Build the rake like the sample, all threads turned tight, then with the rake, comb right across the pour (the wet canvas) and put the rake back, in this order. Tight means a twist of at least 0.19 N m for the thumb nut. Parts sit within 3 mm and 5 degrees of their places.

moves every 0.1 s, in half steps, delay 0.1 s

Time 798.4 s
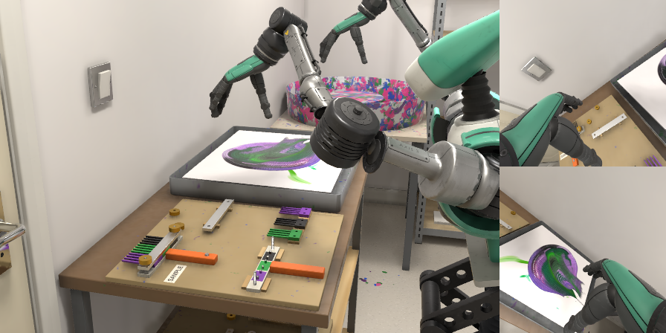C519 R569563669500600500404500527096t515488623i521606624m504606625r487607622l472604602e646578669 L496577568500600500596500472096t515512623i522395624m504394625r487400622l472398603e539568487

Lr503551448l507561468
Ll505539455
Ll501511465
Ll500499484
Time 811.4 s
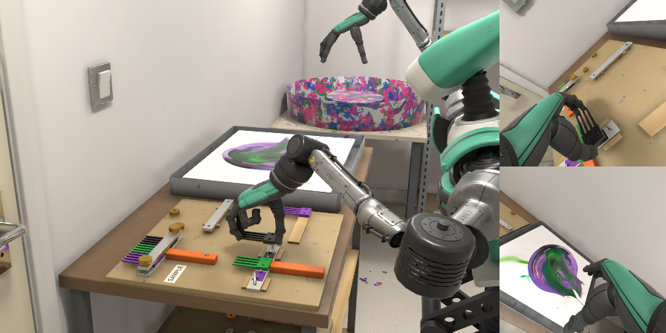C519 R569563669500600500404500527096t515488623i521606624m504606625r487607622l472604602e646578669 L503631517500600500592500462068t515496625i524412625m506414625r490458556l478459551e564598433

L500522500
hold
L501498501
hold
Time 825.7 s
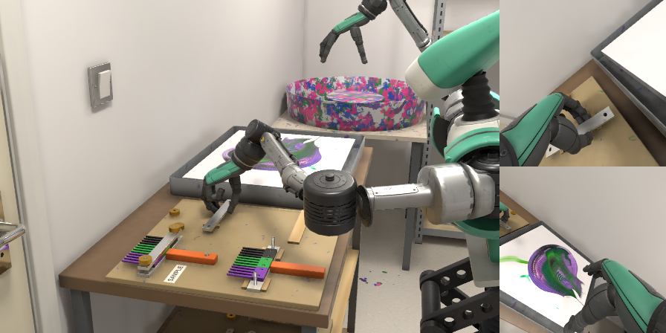C519 R569563669500600500404500527096t515488623i521606624m504606625r487607622l472604602e646578669 L483638575500600500596500473019t515472624i524439625m506438625r490460565l479461559e535600487

L500468500t502480494i498510497m499510496r500500497l501500497
L502452496r500500497e499474499
L504450490r500500497l501499498
L512458472r500500497l500500498
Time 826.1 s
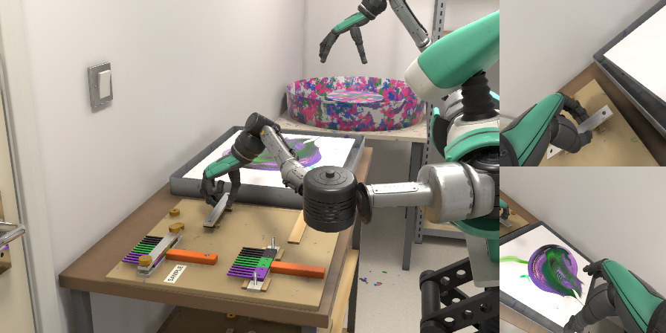C519 R569563669500600500404500527096t515488623i521606624m504606625r487607622l472604602e646578669 L483633575500600500596500473017t515470624i523439625m506439625r490460562l479461556e535597487

L522474451
L528488428t501481494r500499497l500500498
L536496413
L539498405
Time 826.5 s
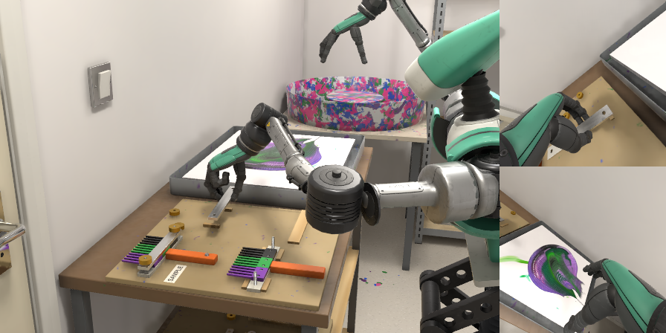C519 R569563669500600500404500527096t515488623i521606624m504606625r487607622l472604602e646578669 L487627565500600500596500473017t515470624i523439626m506439625r491460559l479461553e536596477

L540500403r499499499l500499499e536500402
L540500403e543496406
L540500403500502497500e551498406
L540500403r500499499l500499499e558498411
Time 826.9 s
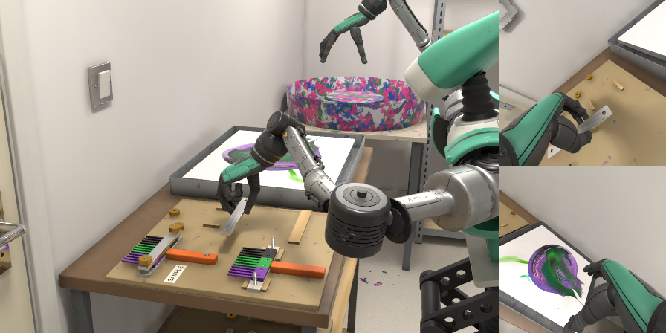C519 R569563669500600500404500527096t515488623i521606624m504606625r487607622l472604602e646578669 L495627545499600501596501473017t515470624i523439626m506439625r490459557l479460552e543596457

L540500403
L540498403
L540500406
L533506421
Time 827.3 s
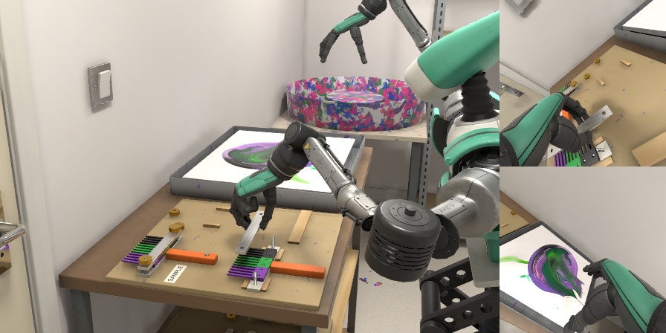C519 R569563669500600500404500527096t515488623i521606624m504606625r487607622l472604602e646579669 L503627525500600501596501472017t515470624i523439626m506439625r490458556l478459551e557596438

L522518445
L512520469
hold
L501502499
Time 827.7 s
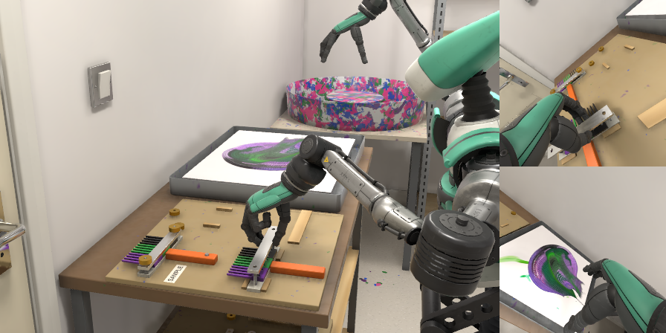C519 R569563669500600500404500527096t515488623i521606624m504606625r487607622l472604602e646579669 L508630512500600500596500472017t515470624i523439626m506439625r490458556l478459551e569595429

hold
hold
L499506501496500504500
L496514504491500505500
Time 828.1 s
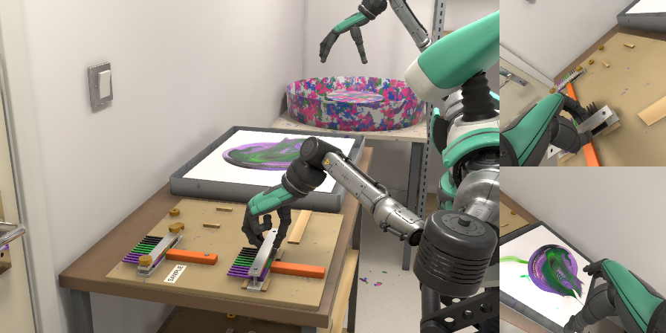C519 R569563669500600500404500527096t515488623i521606624m504606625r487607622l472604602e646579669 L508630512500600500596500472017t515470624i523439626m506439625r490458556l478459551e569595429

L498518504493500504500
L499518501497500503500
L501518499
L501516499
